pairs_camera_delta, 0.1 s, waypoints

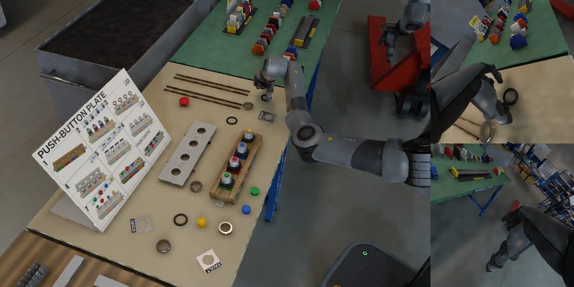R 666 -361 1550, 0 71 71, 12 -70 70, 96, tips 17 -13 122, 29 106 123, 6 107 125, -18 107 121. L 196 -199 1569, -1 70 71, 19 70 -69, 30, tips 17 -14 108, 27 -78 108, 6 -44 74, -13 -40 67. Base. Camera 991, 0 -71 -71

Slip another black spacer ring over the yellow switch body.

R: position x=-1 y=+0 z=+0 rotation rx=+0.0 ry=-0.1 rz=-0.1 | L: position x=+1 y=+9 z=+9 rotation rx=-0.4 ry=-0.4 rz=-0.6 grip=-1 thumb thumb_x=+0 thumb_y=+0 thumb_z=+0 index index_x=-1 index_y=+0 index_z=+0 middle middle_x=+0 middle_y=+0 middle_z=+0 ring ring_x=+0 ring_y=+0 ring_z=+0 | base forward=+0 left=+0 turn_left=+0.0
